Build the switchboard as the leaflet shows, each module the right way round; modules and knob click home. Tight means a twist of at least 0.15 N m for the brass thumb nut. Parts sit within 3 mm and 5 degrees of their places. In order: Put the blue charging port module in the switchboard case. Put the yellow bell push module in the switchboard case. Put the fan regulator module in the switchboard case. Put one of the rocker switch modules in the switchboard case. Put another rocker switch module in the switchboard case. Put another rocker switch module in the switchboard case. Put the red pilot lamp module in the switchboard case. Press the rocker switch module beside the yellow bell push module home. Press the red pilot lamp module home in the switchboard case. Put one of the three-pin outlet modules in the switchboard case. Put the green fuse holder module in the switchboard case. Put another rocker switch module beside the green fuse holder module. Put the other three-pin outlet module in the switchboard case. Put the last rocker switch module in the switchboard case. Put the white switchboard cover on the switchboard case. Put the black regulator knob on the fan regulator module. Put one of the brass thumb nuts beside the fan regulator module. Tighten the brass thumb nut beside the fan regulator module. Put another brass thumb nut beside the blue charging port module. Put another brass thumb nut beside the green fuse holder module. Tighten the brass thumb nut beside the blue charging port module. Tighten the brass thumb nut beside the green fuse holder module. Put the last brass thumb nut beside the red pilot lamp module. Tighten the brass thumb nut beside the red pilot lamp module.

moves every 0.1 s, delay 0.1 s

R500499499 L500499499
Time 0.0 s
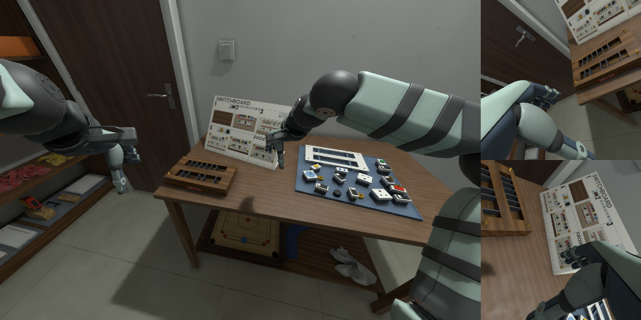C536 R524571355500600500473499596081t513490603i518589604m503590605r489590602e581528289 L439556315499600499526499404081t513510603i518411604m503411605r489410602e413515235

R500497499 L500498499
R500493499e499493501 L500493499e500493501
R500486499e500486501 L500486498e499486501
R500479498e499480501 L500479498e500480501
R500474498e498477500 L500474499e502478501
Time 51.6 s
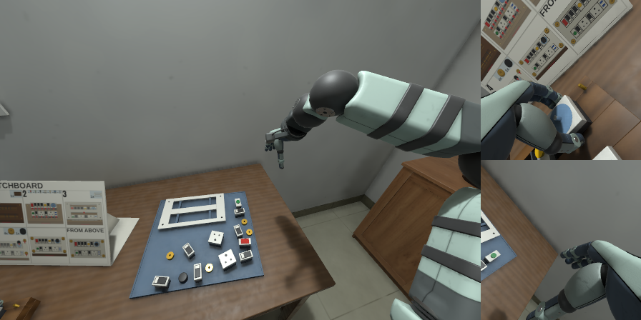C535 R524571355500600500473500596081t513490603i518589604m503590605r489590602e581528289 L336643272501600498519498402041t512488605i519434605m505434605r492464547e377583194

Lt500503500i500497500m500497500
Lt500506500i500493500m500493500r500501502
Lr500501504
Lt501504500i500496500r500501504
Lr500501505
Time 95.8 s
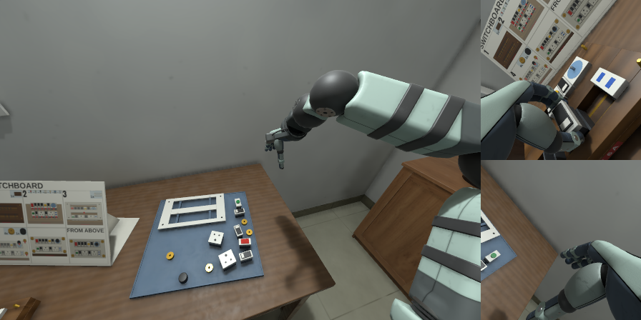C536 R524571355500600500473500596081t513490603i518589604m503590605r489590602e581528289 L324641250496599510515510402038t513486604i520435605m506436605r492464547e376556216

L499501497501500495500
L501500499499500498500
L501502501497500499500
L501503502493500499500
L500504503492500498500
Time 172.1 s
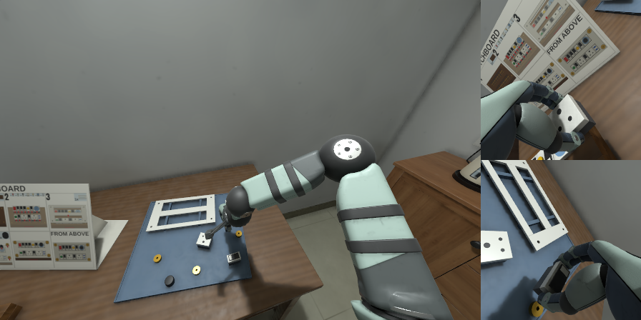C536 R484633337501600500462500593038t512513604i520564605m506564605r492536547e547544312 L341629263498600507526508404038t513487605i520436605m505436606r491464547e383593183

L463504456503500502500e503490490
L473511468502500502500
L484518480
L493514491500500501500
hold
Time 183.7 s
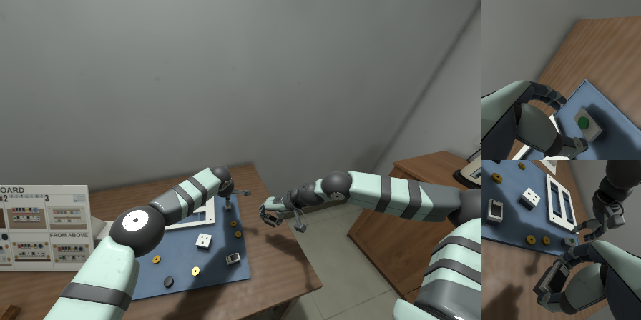C536 R525628338500600500413500549039t513513604i520564606m505563605r492536547e603559292 L483639369499600500518500402055t513495604i520427606m505426605r492467555e448573292

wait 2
L499499498
L500504498500499499500
L502515498500497499500
L502524497
L501528498501498500500
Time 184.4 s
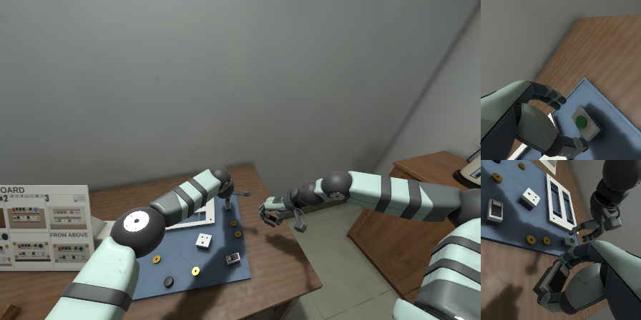C536 R525628338500600500413500549039t513513604i520564606m505563605r492536547e603559292 L483644369500600500520500402055t513495604i520427606m505426605r492466555e450577292

L499522499
L499511498
hold
hold
Lt500496500i500501500m500503500
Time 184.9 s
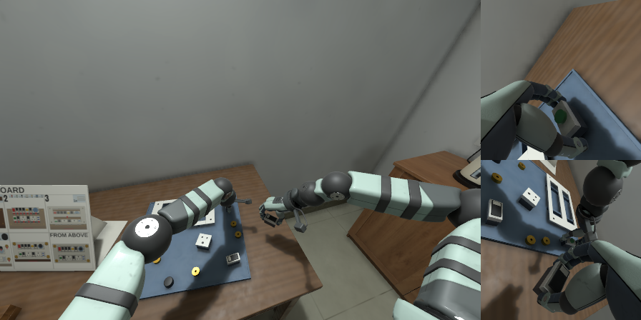C536 R525628338500600500413500549039t513513604i520564606m505563605r492536547e603559292 L483651369500600501521501402055t513495604i520427606m505426605r492467555e450580292

Lt500493500i500505500m500507500
Lt500489500i500508500m500510500
Lt500493500i500510500m500510500
Li500504500m500505500
Lt500499500i500501500m500501500
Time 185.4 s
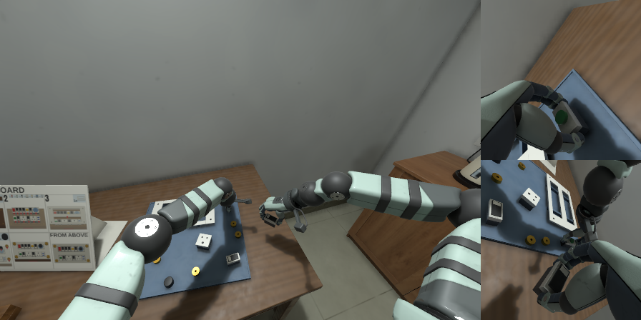C536 R525628338500600500413500549039t513513604i520564606m505563605r492536547e603559292 L483651369500600501521501402041t513489605i520435606m505435606r492467555e450580292

Lt500492499i500502499m500502499r500500499
Lt501486498i500505499m500505498r500500497
Lt501484498i500506499m500507498
Lt501485498i499508499m500508498
Lr500500498
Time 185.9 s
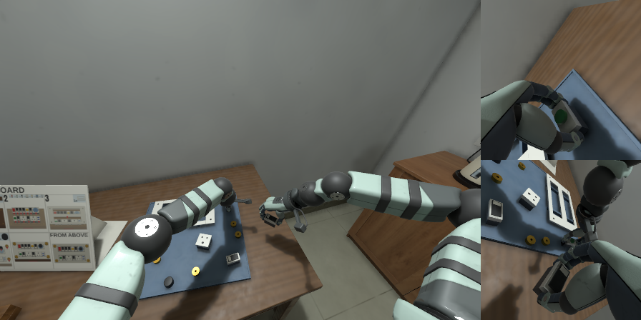C536 R525628338500600500413500549039t513513604i520564606m505563605r492536547e603559292 L483651369500600501521501402038t513486604i520434605m505435605r492466553e450580292

Lr500500498
Lr500500498
hold
Lr500500498
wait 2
Lr500499498
L499498498
hold
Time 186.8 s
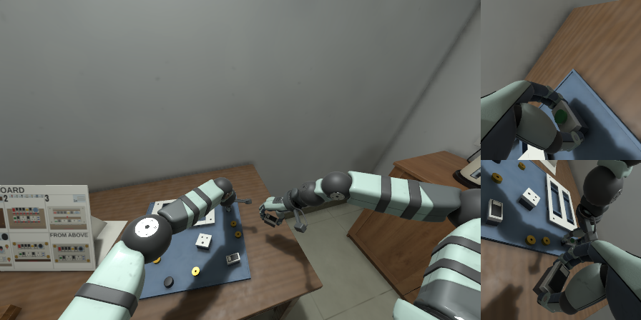C536 R525628338500600500413500549039t513513604i520564606m505563605r492536547e603559292 L483651369500600501521501402038t513486604i519435605m505436605r492466548e450580292

hold
Lr499499499
L499497498
L499483498
R498499498500499500500 L499466497
R491499496500493500500t500515497e494501506 L494452490500502500500
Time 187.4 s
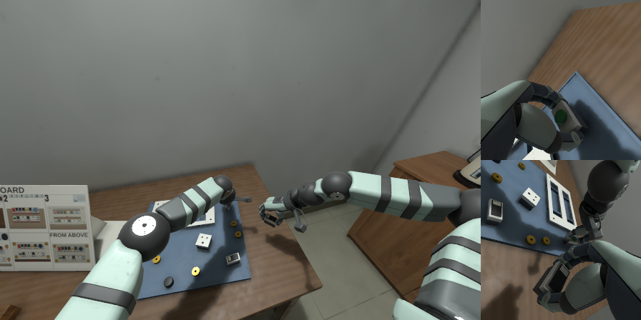C536 R525628337500600500413500549039t513513604i520564606m505563605r492536547e603559292 L483644369500600501521501402038t513486604i519435605m505436605r491465547e449576292

R483499494501485500500 L488450479499504500500
R473499493501478500500 L479462467499507500500e451479494
R467498493500474500500 L473482458500509500500
R463500491500470500500 L467494451500511499500
R461499490500467500500 L465499446500512500500
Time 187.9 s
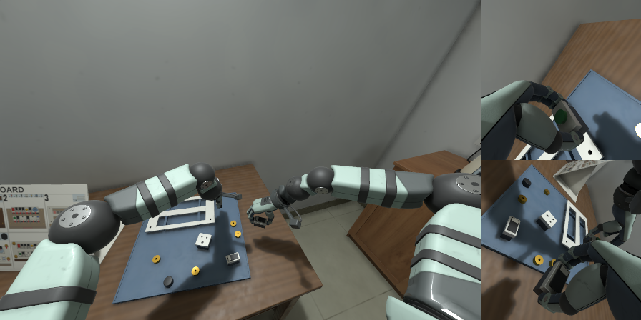C536 R511628334500600500401500511038t512513604i520564606m505564605r492536547e592554301 L473628352500600501508501400038t513486604i519435605m505436605r491465547e423565287

R464499490500469500500 L465500442499513500500
R471499491500475500500 L465500441499513500500
R481499494500484501500 L468500446499512500500
L473500454499510500500
R499499499 L483501469499507500500
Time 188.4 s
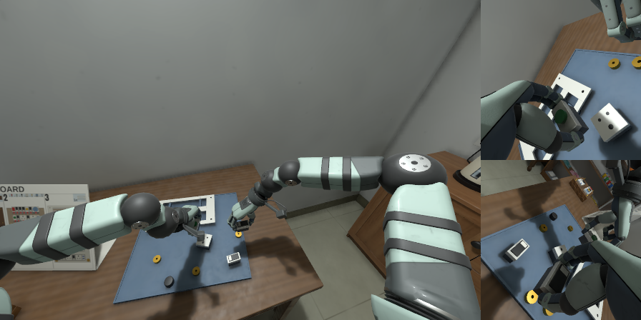C536 R499628331500600500404500473038t512513604i520564606m505564605r492536547e579551309 L456628325500600501487501401038t513486604i519435605m505436605r491465547e396565270

L493500485
L499500496
L500500499
hold
B500502500
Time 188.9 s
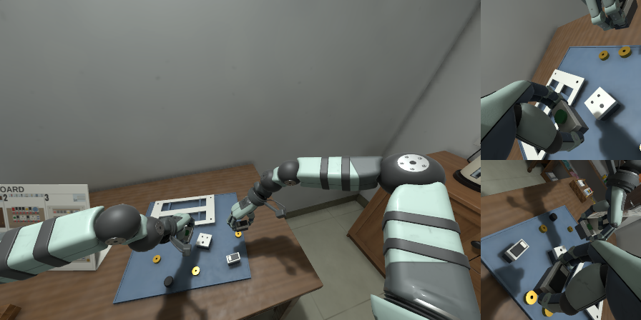C536 R498628331500600500404500473038t512513604i520564606m505564605r492536547e578551309 L454628321500600500484500401038t513486604i519435605m505436605r491465547e392565267

B499509500
B497519500
B495530500
R495498497501499499500 B493539501
B492548501
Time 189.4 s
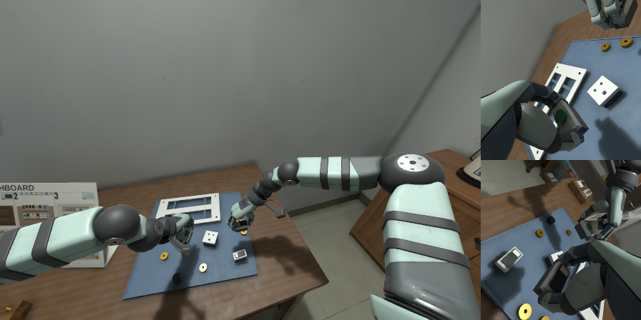C536 R498628331500600500404500473038t512513604i520564606m505564605r492536547e577551308 L453628320500600500484500401038t513486604i519435605m505436605r491465547e391565266

R499499498 B491554501
R501500499 B491561500
B490564500
B489569501
B488571501
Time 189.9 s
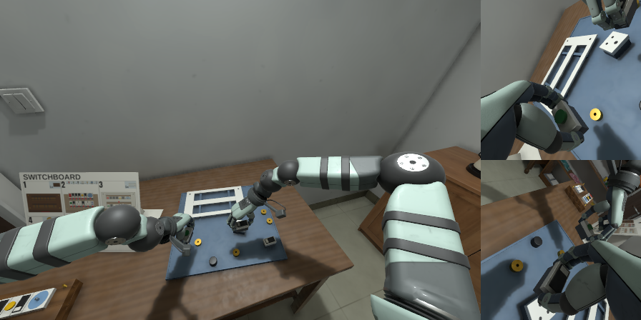C536 R498628331500600500404500473038t512513604i520564606m505564605r492536547e577551308 L454628321500600500484500401038t513486604i519435605m505436605r491465547e392565267

B489570501
B489569501
B490565501
B490560501
B491554500
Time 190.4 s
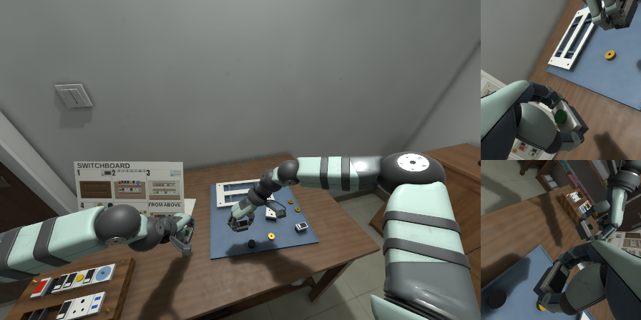C536 R499628331500600500404500473038t512513604i520564606m505564605r492536547e579551309 L454628321501600500484500401038t513486604i519435605m505436605r491465547e393565267

B493547500
B494538500
B495529501
B497519501
B499509501
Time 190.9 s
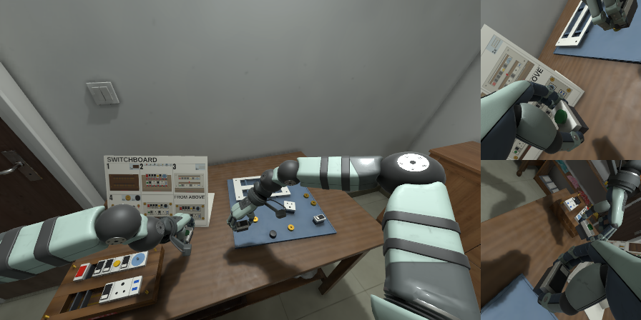C536 R499628331500600501404500473038t512513604i520564606m505564605r492536547e579551309 L455628321501600500484500401038t513486604i519435605m505436605r491465547e394565268

B501507506
B502515520
B503528538
B504540553
B505548563
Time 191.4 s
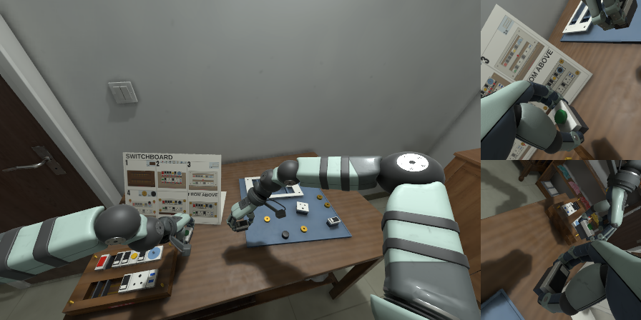C536 R497628331499600500404500473038t512513604i520564606m505564605r492536547e575551308 L453628321500600500484500401038t513486604i519435605m505436605r491465547e389565266

B505553569
Rt502515498i500493499 B504554571
B504549565
B503542557
B503532544
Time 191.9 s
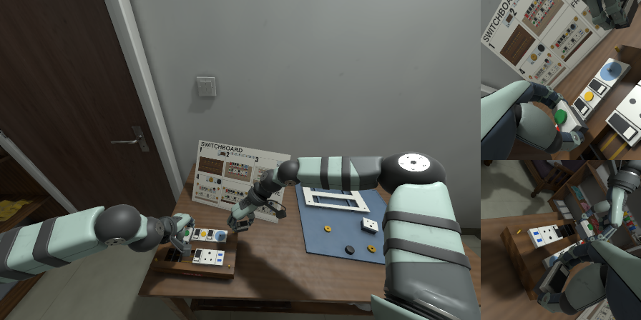C536 R499628331500600500404500473038t513513604i520564606m505563605r492536547e579551309 L455628321501600500484500401038t513486604i519435605m505436605r491465547e393565267

Lt500485497i500507499r500499500 B502520527
hold
hold
hold
hold
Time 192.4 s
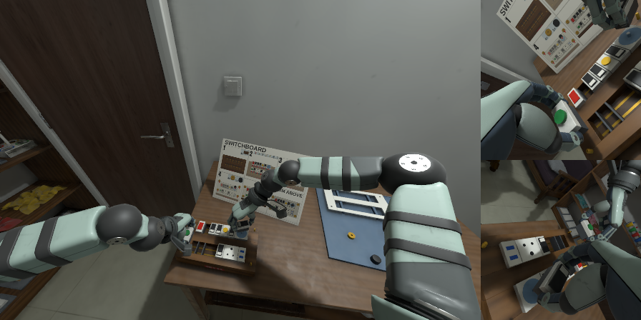C536 R499628331500600500404500473038t513513604i520564606m505563605r492536547e578551309 L454628321500600500484500401038t512486604i520435605m505436605r491464547e392565267

hold
hold
hold
hold
L504505497503501503500
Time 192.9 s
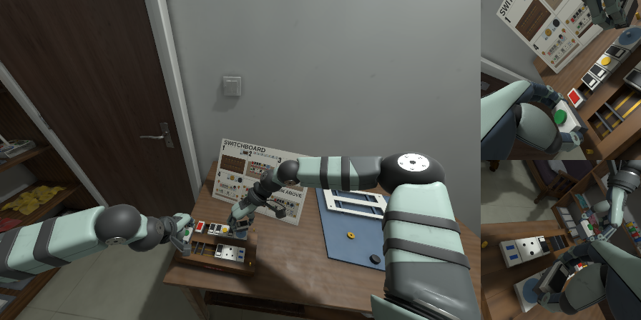C536 R498628331500600500404500473038t513513604i520564606m505563605r492536547e578551309 L454628321500600500484500401038t512486604i520435605m505436605r491464547e392565267

L506512495507503506500
L507516494509503507500
L507515494508502506500
L505509496505502504500t502485497
hold
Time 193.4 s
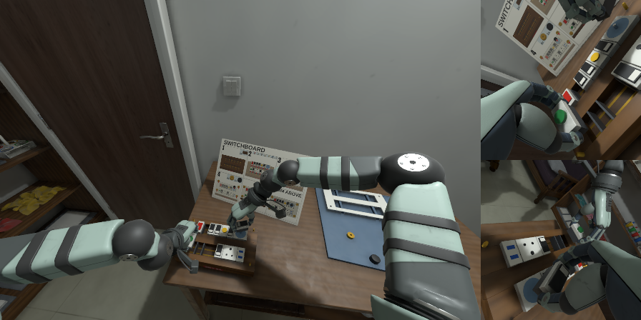C536 R498628331500600500404500473038t513513604i520564606m505563605r492536547e578551309 L457635319491599512479510403038t512486604i520435605m505436605r491464547e396567272

hold
L500499498
L500500498
L498503499500499499500
L496507500500499498500
L497510500
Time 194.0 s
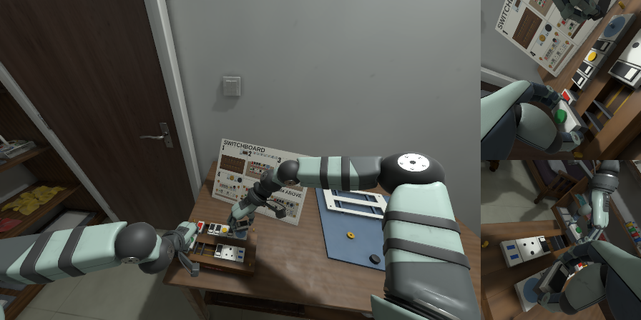C536 R498628331500600500404500473038t513513604i520564606m505563605r492536547e578551309 L456636319491599512480510403038t513486604i520435605m505436605r491464547e395569271

L498511500
L499509500
L500507500
L500504499
L501502498501500499500
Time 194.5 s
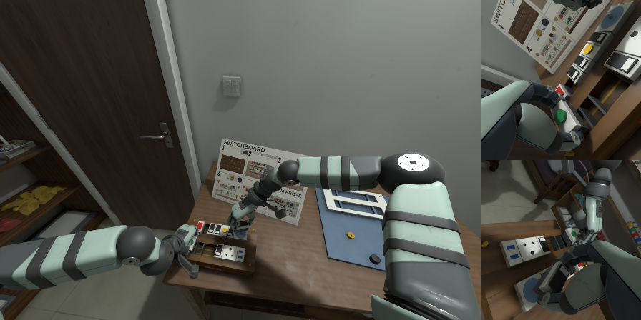C536 R498628331500600500404500473038t513513604i520564606m505563605r492536547e578551309 L456641320492599512480510403038t513486604i520435605m505436605r491464547e394572271

L501501498
L501501498500500497500
L500501499498500494500
L497501499498500491500e482514483
L496500497499500491500
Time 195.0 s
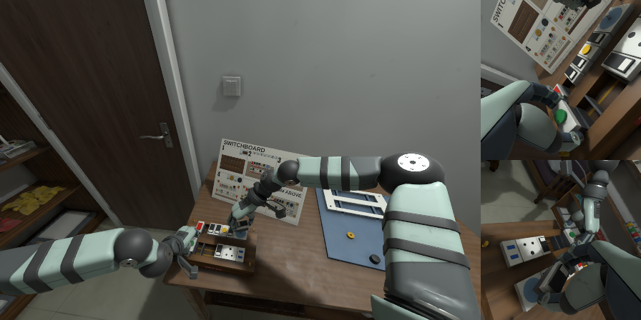C536 R498628331500600500404500473038t513513604i520564606m505563605r492536547e578551309 L456642320498599511481511402038t513486604i520435605m505436605r491464547e390575267

Rt500515498 L496501496499500494500
L499501497499500497500
L500503499498500499500
L500504500494500501500
L501505501491500502500
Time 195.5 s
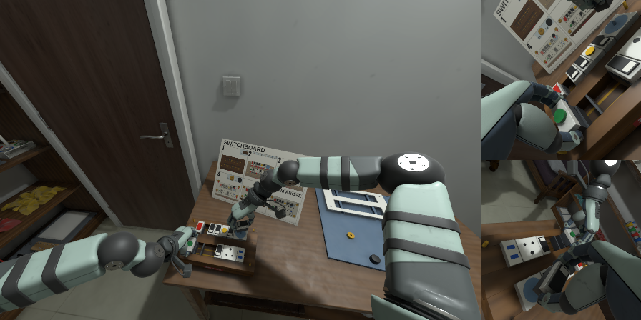C536 R498628331500600500404500473038t512513604i520564605m505563605r492536547e578551309 L455643319506599509482510402038t513485604i520434605m505435605r491464547e388577264

L501504501492500502500
L500504500495500501500
L500503499497500501500
hold
hold
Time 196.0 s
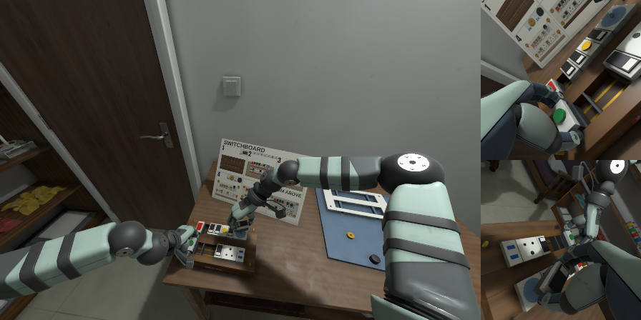C536 R498628331500600500404500473038t512513604i520564605m505563605r492536547e578551309 L455644320504600499482499402037t513484604i520434605m505435605r491464547e390576267

L500500498t502487498i499509499
L501499498500500500500t502490498i499507499m500506499
L501499498t500497500i500502500m500502500
Lt499500500i500499500m500499500
Lt500501500
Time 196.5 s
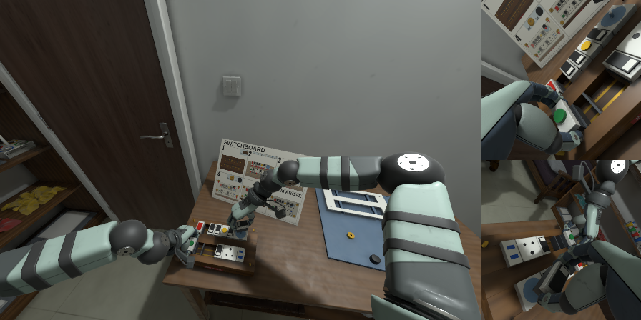C536 R498628331500600500404500473038t512513604i520564605m505563605r492536547e578551309 L455644320504600498482499402039t513485604i520433605m505434605r491464547e391575267

Li500499500m500499500
Lt500501500
Lt500503500i500497500m500497500
L500499499t500507500i500493500m500493500r500501502
Lt500511500i500490500m500490500r500502505
Li500494500m500493500r500502506
